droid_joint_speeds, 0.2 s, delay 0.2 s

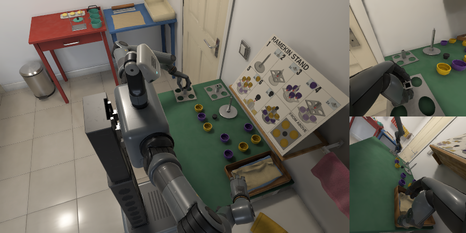R joints -19 119 -35 129 31 26 20, 377 -293 125, 21 18 -96, 39 89 25, 58, tips 17 10 124, 27 84 125, 6 84 124, -16 84 121. L joints -27 86 -3 93 140 -36 -35, 407 490 55, -2 -50 -87, -100 3 0, 17, tips 16 -33 122, 25 -65 124, 6 -67 124, -14 -62 121. Torso joints 722. Base. Camera 5 -607 1148, 18 62 -77, 95 -30 -1

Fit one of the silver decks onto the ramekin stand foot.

[-0.03, -0.03, 0.04, -0.02, -0.04, -0.02, 0.04, 0.40, 0.000, 0.000, 0.000, 0.000, 0.000, 0.000, 0.000, 0.000, 0.000, 0.000, 0.000, 0.000, -0.54, 0.13, 0.68, 0.30, -0.14, 0.05, 0.41, 0.98, 0.000, 0.000, 0.000, 0.000, 0.000, 0.000, 0.000, 0.000, 0.000, 0.000, 0.000, 0.000, 0.003, 0.000, 0.000, 0.00]
